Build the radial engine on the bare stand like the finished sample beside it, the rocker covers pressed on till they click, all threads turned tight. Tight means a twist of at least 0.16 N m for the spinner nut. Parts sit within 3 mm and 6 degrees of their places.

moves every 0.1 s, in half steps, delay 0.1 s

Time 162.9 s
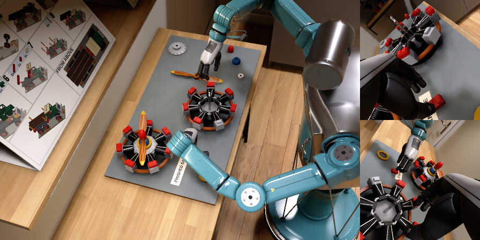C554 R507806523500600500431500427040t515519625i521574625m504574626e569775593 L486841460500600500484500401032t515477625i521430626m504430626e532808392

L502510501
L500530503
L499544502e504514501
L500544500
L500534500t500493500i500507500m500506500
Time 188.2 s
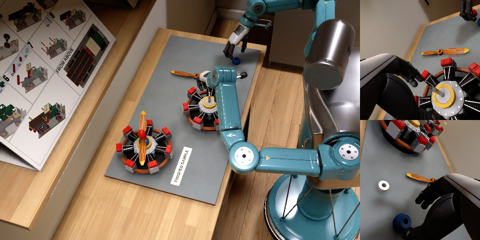C554 R538842582500600500416500445050t515514625i521579625m504579625e628793602 L505812502500600499555499417063t515492624i521414625m504414626e527788413

L497482379500498500500
L497484379
L497486379498498499500
L498486377
L498488377498498499500
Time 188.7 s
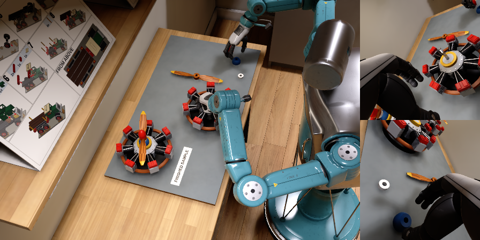C554 R538842582500600500416500445050t515514625i521579625m504579625e628793602 L504807467500600500557500418063t515492624i521414625m504414626e532792381

L498490377
L497492379498498499500
L496494380501498498500
L498496384500498500500
L498502404
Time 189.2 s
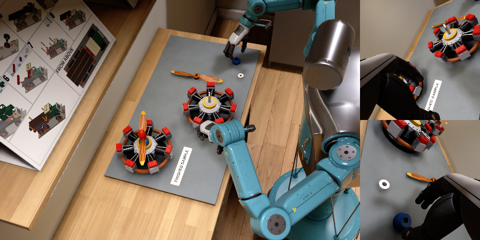C554 R538842582500600500416500445050t515514625i521579625m504579625e628793602 L503804435500600500558500419063t515492624i521414625m504414626e546794359

L498508432498498499500
L498508466e525496476
L498504489e509494491
hold
hold
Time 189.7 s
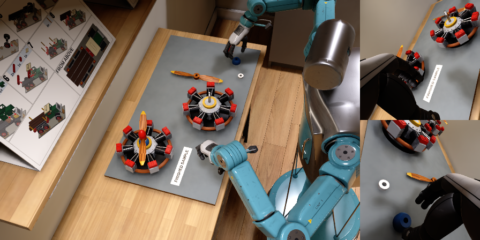C554 R538842582500600500416500445050t515514625i521579625m504579625e628793602 L503805423500600500559500419063t515492624i521414625m504414626e552794353

hold
hold
R501522498497500500500
R501542498
R501546498
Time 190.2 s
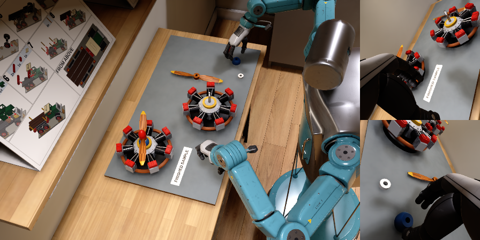C554 R538845582500600499416500445050t515514625i521579625m504579625e628793602 L503805423500600499559500419063t515492624i521414625m504414626e552794353

R500538500t500503500i500497500m500497500
R500528500t500506500i500495500m500495500
R500516500
R500508500t500505500i500495500m500495500
R500502500t500505500i500496500m500495500
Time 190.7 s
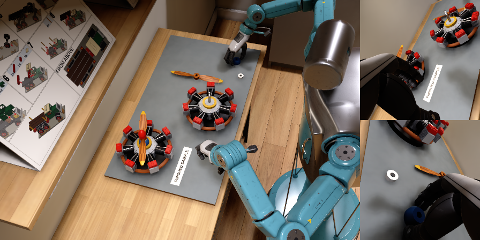C554 R538852582500600499416500445041t515519625i521575625m504575625e627793602 L503805423500600499559499419063t515492624i521414625m504414626e552794353

Ri500496500m500495500
Rt500505499i500496500m500495500
Rt500501499i500496500m499500500
Ri500499500m500501500
Rt500507499i500498499m500498499
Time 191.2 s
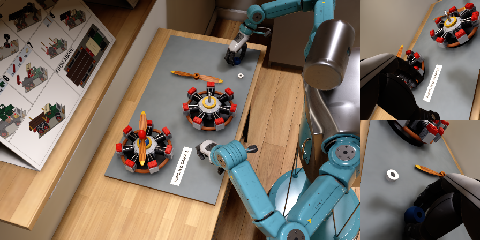C554 R538852582500600499416500445034t515521624i521570625m504571625e627792602 L503805423500600499559499419063t515492624i521414625m504414626e552794353

Rt501513498i500494499m500495499
hold
R498488493
R492468484e496502502
R481450459i499493498e482502504
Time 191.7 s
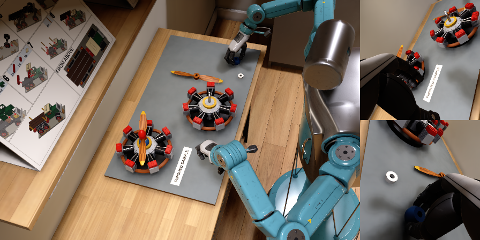C554 R538851581500600499416500445031t515524624i522569626m504570626e627792602 L503805423500600499559499419063t515492624i521414625m504414626e552794353

R466438428
R458434405
R454436397
R454438397t501512497m501495498
R454438397t501514497i500492498
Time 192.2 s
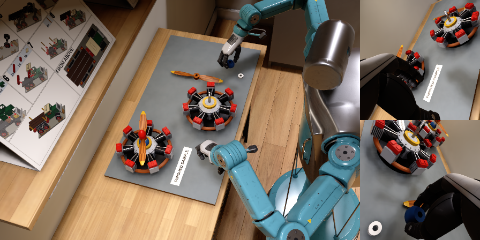C554 R527833557500600500416500445031t515524624i521569625m504570625e610788605 L503805423500600499559499419063t515492624i521414625m504414626e552794353

R452438396t501515497m500494498
R451438395e387458485
R452440393e386446473
R452442393
R452448393
